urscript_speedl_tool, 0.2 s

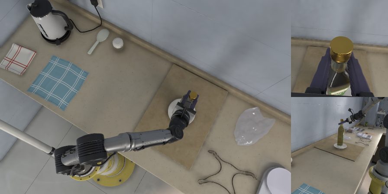R 197 862 263, 44 49 75, 86 0 -51, 27. Camera 1138, -1 96 29, 100 1 0

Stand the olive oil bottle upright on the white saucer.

speedl(in_tool([-0.048, -0.003, 0.028, 0.00, 0.00, 0.00]), a=5)
rq_move(255)
